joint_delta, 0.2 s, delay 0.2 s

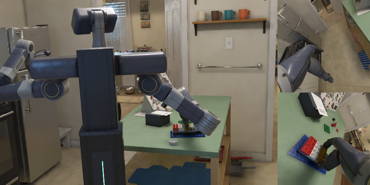R joints 100 53 -94 113 32 -68 14, 415 -420 855, -1 -24 -97, 99 -10 1, 57, tips 15 12 125, 23 84 126, 6 84 125, -10 43 56, -22 42 51. L joints 84 89 -48 105 87 -96 19, 412 378 1136, 0 0 -100, -100 0 0, 96, tips 15 12 123, 21 -106 124, 4 -106 125, -13 -107 122, -28 -104 102. Torso joints 550. Base. Camera -1358 -135 1426, 98 -1 -20, -2 -100 -5

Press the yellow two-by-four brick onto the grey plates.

R508482477479481524494485t503541488i498479497m500477495r500500500l500500500 L496503499498499500502500 B500500500
